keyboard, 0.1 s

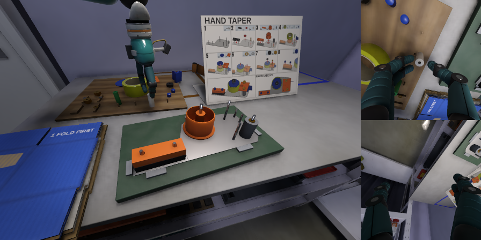R 331 -20 6, 26 94 22, -66 0 75, 126, tips 0 -75 146, 12 74 147, -12 74 147. L -102 182 373, 0 100 0, 46 0 -89, 28, tips 0 23 145, 12 -22 147, -12 -23 147. Base. Head 28 40. Camera 255, 0 64 77, 100 0 0

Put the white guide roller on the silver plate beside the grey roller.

L> d1 f6 w1 x1
